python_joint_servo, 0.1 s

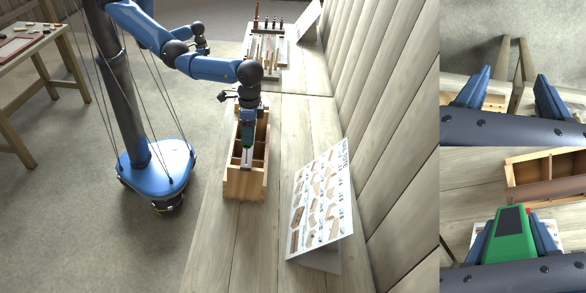R joints 32 65 40 0 -102 -32, 646 -565 365, 4 -2 -100, -1 100 -2, 46. L joints 5 -21 131 0 -103 -5, 321 240 159, 12 1 -99, 0 100 1, 65. Torso joints 756. Base. Camera 674 -1278 993, -12 71 -69, 99 17 -1
right.servo_j([0.556, 1.135, 0.691, 0.006, -1.787, -0.567])
right.gripper.move(0.046)
left.servo_j([0.087, -0.361, 2.280, -0.006, -1.798, -0.086])
left.gripper.move(0.065)
torso.move(0.756)
base.move(0.000, 0.000, 0.000)

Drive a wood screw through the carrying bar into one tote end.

right.servo_j([0.557, 1.133, 0.748, 0.010, -1.848, -0.547])
right.gripper.move(0.036)
left.servo_j([0.095, -0.365, 2.285, -0.003, -1.797, -0.093])
